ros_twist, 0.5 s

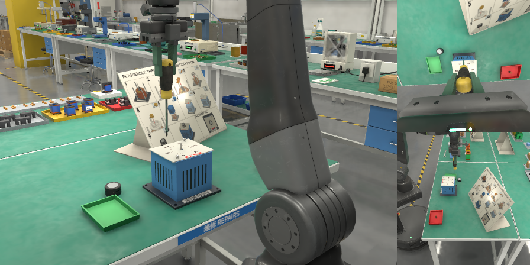R 415 -344 308, 0 0 -100, -56 -83 0, 31. Base. Camera 86 553 469, 25 -91 -32, -96 -26 1

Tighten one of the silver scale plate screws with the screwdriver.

twist: {linear: {x: -0.028, y: -0.014, z: 0.011}, angular: {x: 0.00, y: 0.01, z: 1.82}}
gripper: {position: 0.021}
cmd_vel: {linear: {x: 0.000, y: 0.000}, angular: {z: 0.000}}
